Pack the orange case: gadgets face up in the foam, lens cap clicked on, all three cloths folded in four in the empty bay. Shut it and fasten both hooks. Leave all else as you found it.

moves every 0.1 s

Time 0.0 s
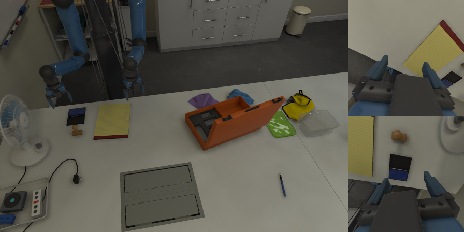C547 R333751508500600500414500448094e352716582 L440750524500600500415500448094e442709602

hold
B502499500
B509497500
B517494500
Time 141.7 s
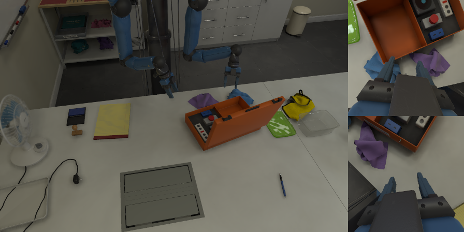C547 R499755533536592483458500409059e421730591 L589754548492588453401500517060e526730607

hold
R507505505501503502495
R514512511503506504490
R520518516505509506500
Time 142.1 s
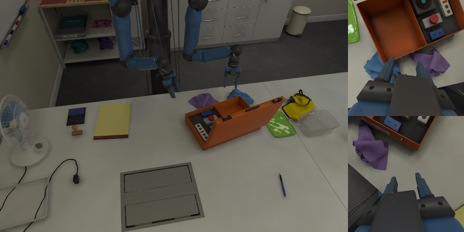C547 R503759536531594483452501412049e422730589 L589754548492588453401500517060e526730607

R525522520506511508492
R528523522506512508500
R528524523507513508495
R526522521507512508500
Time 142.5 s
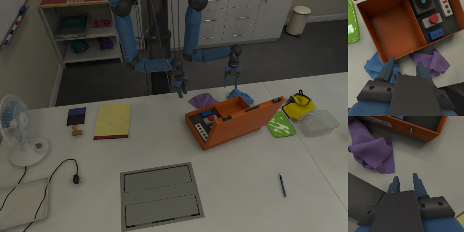C547 R516769546516598488436501423038e432730583 L589754548492588453401500517060e526730607

R516513513504507505500
R505504505
hold
hold
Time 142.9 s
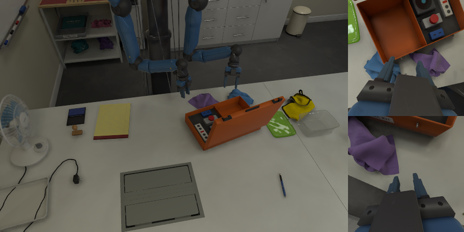C547 R518772548513599490433501426038e437730582 L589754548492588453401500517060e526730607

hold
R494500495
R486500490499498499500
R477499486498496498500
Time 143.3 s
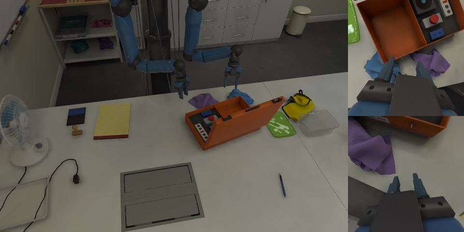C547 R515772546514598489434501425038e435730582 L590755548492588453401500517060e526730607

R470499482497495497503
R468500480497494497500
R468500480497494498500
R469499481497492497500
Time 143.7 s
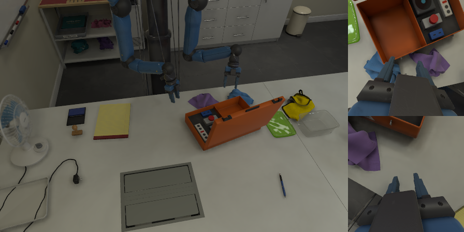C547 R500771537520597487442501418041e424730587 L589754548492588453401500517060e526730607

R470498481497491496500
R470497480497490496500
R469496481497489496500
R469496481497488495500
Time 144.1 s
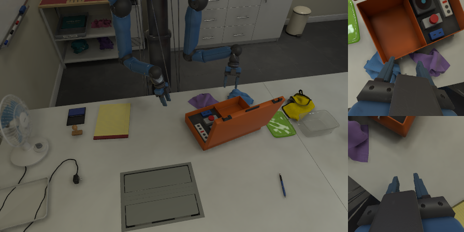C547 R486770528529595487456501410041e419730595 L589754548492588453401500517060e526730607

R471496481497488495500
R476497485498491497500
R483498489498493498500
R492499494
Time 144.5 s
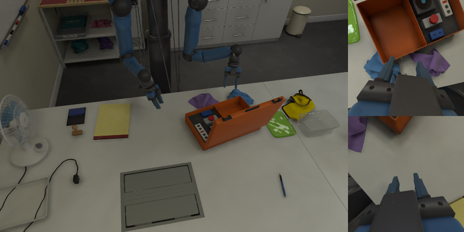C547 R477769522536593489468501405041e420729599 L589754548492588453401500517060e526730607

hold
R500499500
hold
L499500499500500500493
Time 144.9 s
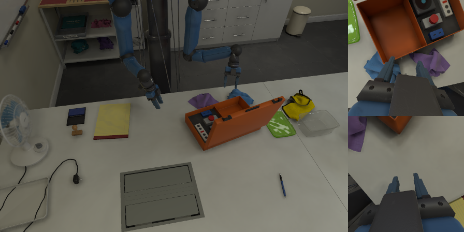C547 R477769522536593488469500405041e420729599 L589754548492588453401500517060e526730607

R500500500 L496502496502497500500
L492503492504493500487
L487505488505490499500
L484507485507488499483
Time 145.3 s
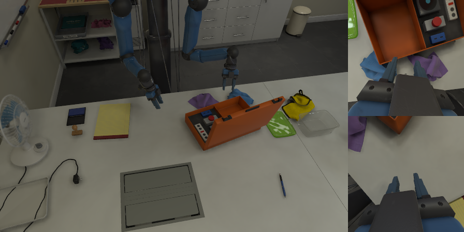C547 R477769522535593488469500405041e420729599 L585757544498591459400500505043e524730609

L480509485508487500500
L476509487508486501500
L470511493508486501500
L464512500508487502496
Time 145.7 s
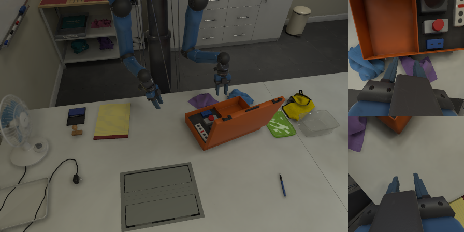C547 R477769522535593488469500405041e420729599 L575761539504595470401500486043e524729615

L460512503508488502500
L459513503508488502500
L459514504508487503500
L460514506508487503500
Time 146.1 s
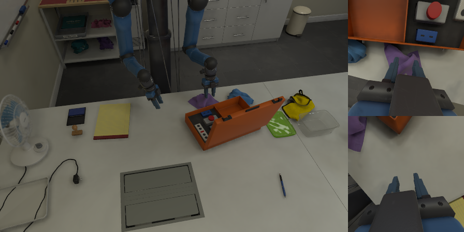C547 R477769522535593488469500405041e420729599 L555767541506599485406500465039e526728623

L461513510507487503500
L462514515505487503497
L462514518504487504500
L463515518504487504500
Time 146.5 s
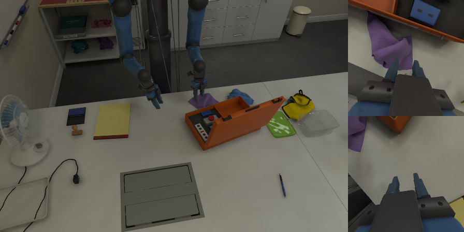C547 R477769522535593488469500405041e420729599 L538773547504600494415500447037e532727629

L469517515504489503500
L477521512504492503500
L485524508503494503500
L491525506502496503500
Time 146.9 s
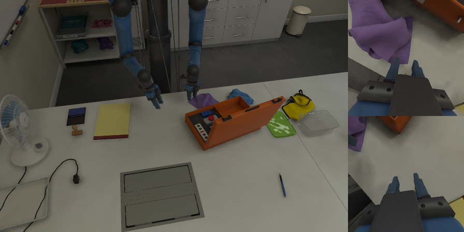C547 R477769522535593488469500405041e420729599 L529783552501600499422501437036e536726632

L494520505501498502500
L496514504501498501500
L498507502
hold
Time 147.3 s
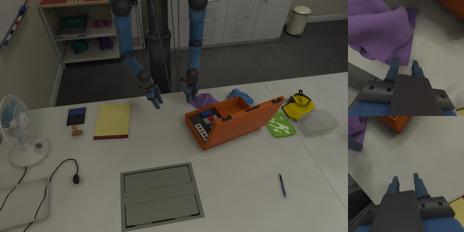C547 R477769522535593488469500405041e420729599 L528789553500600500424500436036e537726632

hold
L500503500
L500506500
L499507501
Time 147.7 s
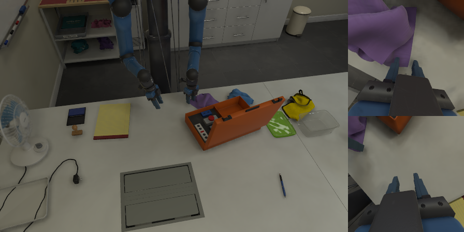C547 R477769522535593488469500405041e420729599 L528790553500600500424500436036e537726632

L499508501
L500508501
L500506500
L500504500
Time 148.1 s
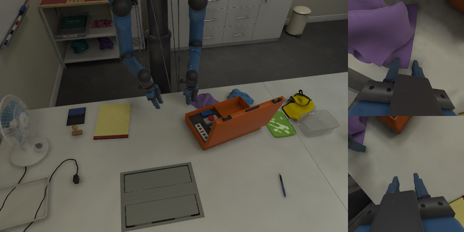C547 R477769522536593488469500405041e420729599 L527793554500600500424500436036e537726632

hold
hold
L500504500499500500494
hold
hold
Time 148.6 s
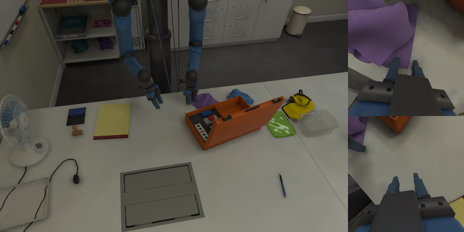C547 R477769522536593488469500405041e420729599 L527793554501600500424501436035e537726632

hold
L500504500500500501494
hold
L499504500499500501497
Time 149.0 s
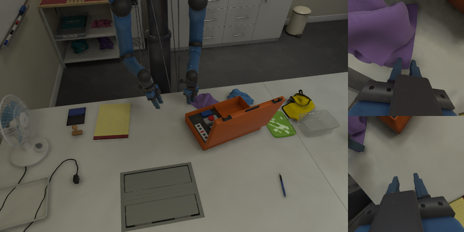C547 R477769522536593488469500405041e420729599 L527793554500600501424501436025e537726632

hold
L500504500500500500495
hold
hold
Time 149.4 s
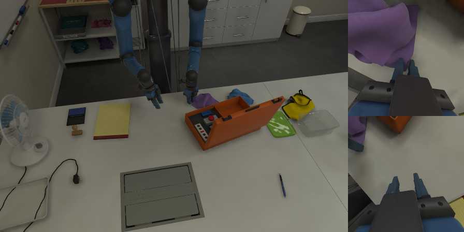C547 R477769522536593488469500405041e420729599 L527793554501600501424501436017e537726632

hold
L500504500499500501494
hold
hold
hold
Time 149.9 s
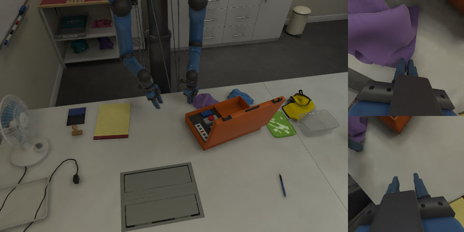C547 R477769522536593488469500405041e420729599 L527793554500600500424500436012e537726632

L499504500500500500496
hold
L500504500
hold
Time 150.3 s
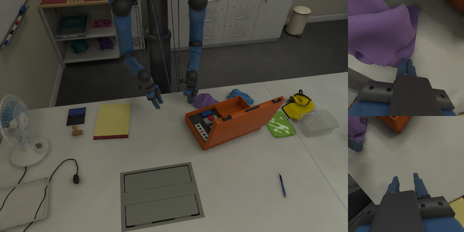C547 R477769522536593488469500405041e420729599 L527793554500600500424500436006e537726632

L500504500500500500495
hold
hold
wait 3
L500499500
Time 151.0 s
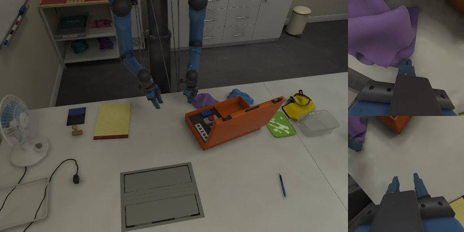C547 R477769522536593488469500405041e420729599 L527792554500600500424500436002e537726632

L500494500
L500488500
L500485500
L500486501
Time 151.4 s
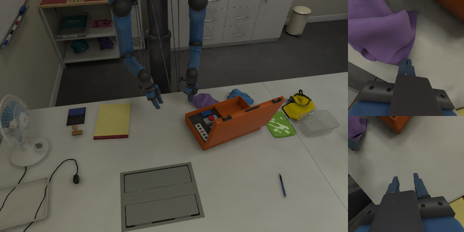C547 R477769522535593488469500405041e420729599 L527787553500600500424500436002e537725633

L500489501
L500493500
hold
hold
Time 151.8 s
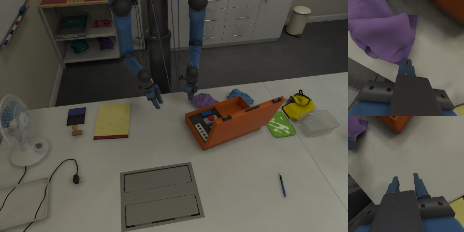C547 R477769522535593488469500405041e420729599 L527785554500600500424500436002e537725633

hold
R494499497500500499500 L499494495497503500500
R488497494500500498500 L498486489495507500500
R482495491499500498500 L496479483492510499500
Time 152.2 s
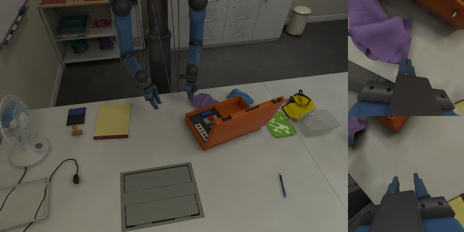C547 R473768520537592488469501405041e421729599 L527781550500600495419497441002e537725633

R478493489499500497500 L495473477490512498500
R476493488499500497500 L495471475489513498500
R475493487499500497500 L495470475489514499500
R475493487499500497500 L495470476489514499500
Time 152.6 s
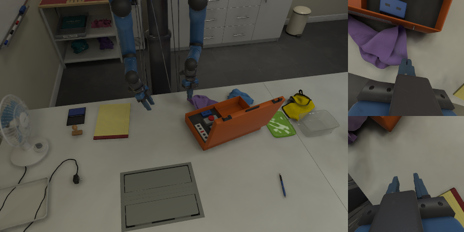C547 R462764514542590487469501405041e424729599 L524768539500598478409491460002e538726630

R476493487499500498500 L495470476489514499500
R479493488499500497500 L495471476490514498500
R482493488499499497500 L495472477490513496500
R487494488499499497500 L494474478491513494500
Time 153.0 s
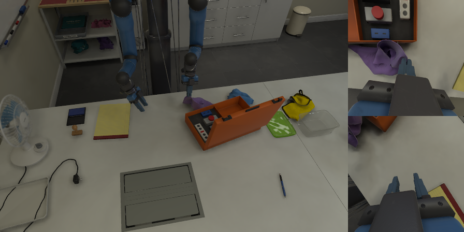C547 R453761509546587486470501405041e427730595 L522755529499593463402491481002e538728625

R491494488499499496500 L494475479492514493500
R493493488498498496500 L494476480493514493500
R494493490499498496500 L494476480493514493500
R493493490499498496500 L493475479493514492500
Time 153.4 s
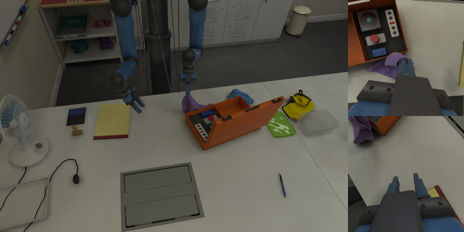C547 R451759504552584486472501404041e428730590 L520745521499589455400500501002e537729617

R493493489499498496500 L493475479492514492500
R493493489499498496500 L493475480492514493500
R493493489498498496500 L494475480493514493500
R494492489498498495500 L494475480493514492500
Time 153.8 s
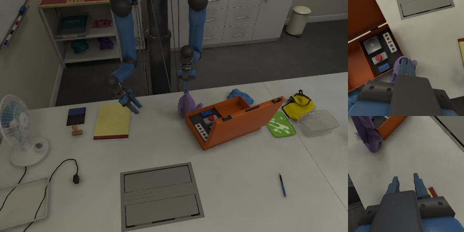C547 R447755499558580485476500403041e427730584 L517733511499583444404515524002e535730608

R494492489499499495500 L493475480492513492500
R493493489499499496500 L493475480492513492500
R493493489499498496500 L493475480493514492500
R495494490499498496500 L493475480493513492500
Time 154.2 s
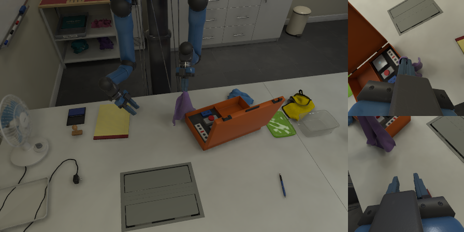C547 R444752494564575486478500402041e425730577 L513721502496576436414530541002e532730598

R496495490499498496500 L493476480494512491500
R499496492499498497500 L492476480495511488500
R501496492499499497500 L492476480495510486500
R502497493500499497500 L493476481495509486500
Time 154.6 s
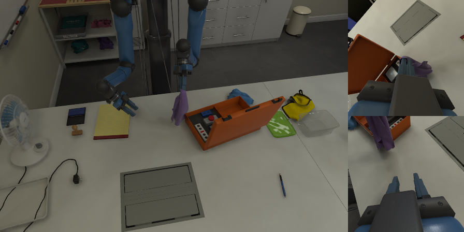C547 R444750490568572487480500402041e424729573 L510711493499572430429548551002e528729586

R501497493500498497500 L493476481495509486500
R502497493499498497500 L492476481496509486500
R502497493499499497500 L492476481496509486500
R502498493499499497500 L492476480495509486500
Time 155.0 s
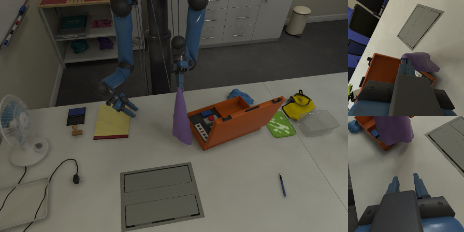C547 R445749487572568488483500401041e423729569 L507700484504567426448565556002e523725574

R501497492499499497500 L492476480495510486500
R502497493500499497500 L493476481495510486500
R502497494500498497500 L493477482496509486500
R501498495 L494480485496507489500
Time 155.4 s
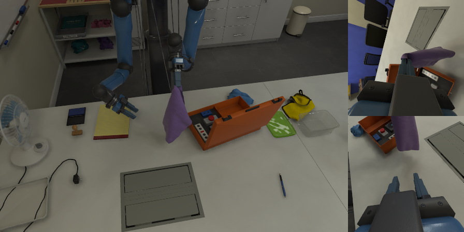C547 R446748484575565489485501401041e422728566 L504690475507561421472577557002e518720565

R501499496499499498500 L495486489497505492500
R501499498 L498493495
hold
hold
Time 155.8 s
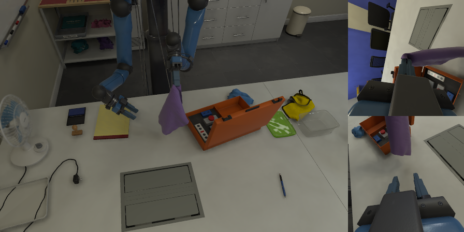C547 R446748483576564489486500401041e422728564 L503687473507559419477580556002e516719562

hold
hold
hold
hold
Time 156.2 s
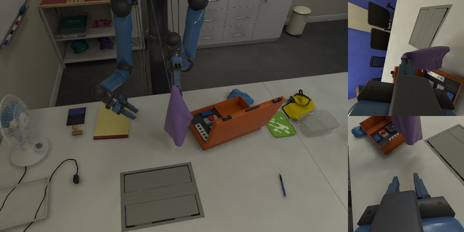C547 R446748483576564489486500401041e422728564 L503688473507559419477580556002e516719562

hold
L500499500
hold
hold
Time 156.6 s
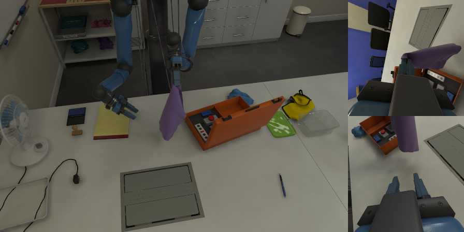C547 R446748483576564489486500401041e422728565 L503687473507559419477580556002e516719562

hold
hold
hold
hold
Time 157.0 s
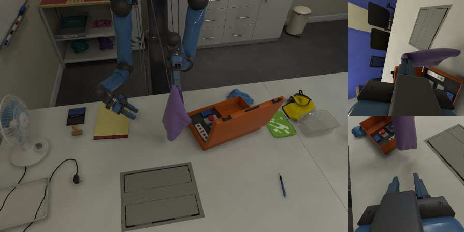C547 R446748483576564489486500401041e422728565 L503687473507559419477580556002e516719562

hold
hold
hold
hold
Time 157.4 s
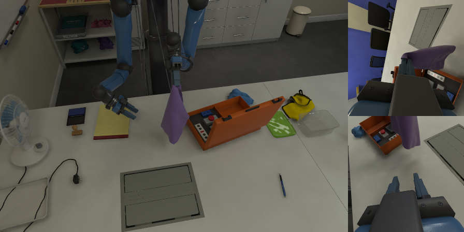C547 R446748483576564489486500401041e422728565 L503687473507559419477580556002e516719562

hold
hold
hold
hold
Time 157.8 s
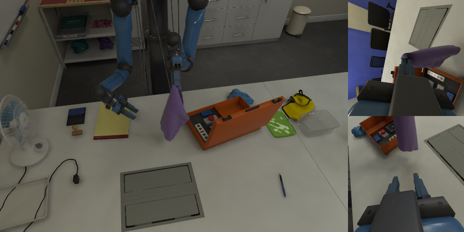C547 R446748483576564489486500401041e422728564 L503687473507559419477580556002e516719562

hold
hold
hold
hold
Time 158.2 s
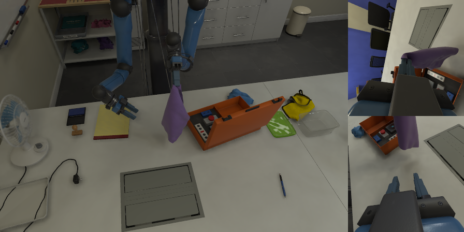C547 R446748483576564489486500401041e422728564 L503687473507559419477580556002e516719562

hold
hold
hold
hold
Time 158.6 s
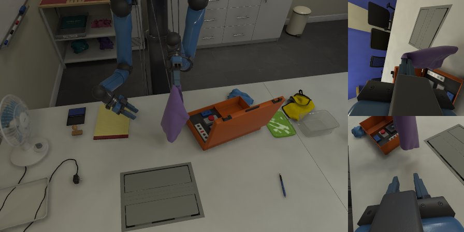C547 R446748483576564489486500401041e422728564 L503687473507559419477580556002e516719562

hold
hold
hold
hold
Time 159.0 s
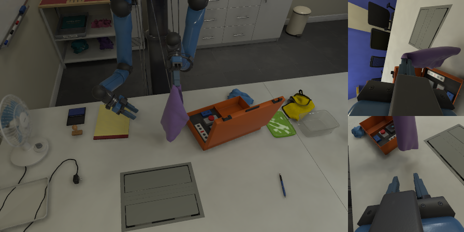C547 R446748483576564489486500401041e422728564 L503687473507559419477580556002e516719562

hold
hold
hold
hold
